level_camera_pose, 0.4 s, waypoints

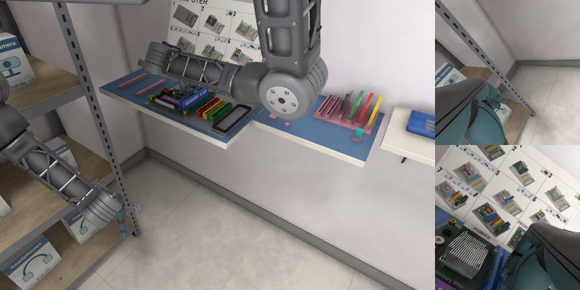R -72 423 784, 14 96 24, 56 -27 78, 0, tips 21 44 80, 17 48 125, 6 43 74, -10 40 66. L -306 732 501, 0 100 -1, 34 -1 -94, 96, tips 15 12 123, 21 -106 124, 4 -106 125, -13 -107 122. Camera 1364, 0 64 77, 100 0 0
R482606446514596524556473578000t500500500i500500500m500500500r500500500 L423683375500600499534499406096t500500500i500500500m500500500r500500500

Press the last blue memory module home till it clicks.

R483611444514597520555475579000i499500500 L423683374500600499534499406096
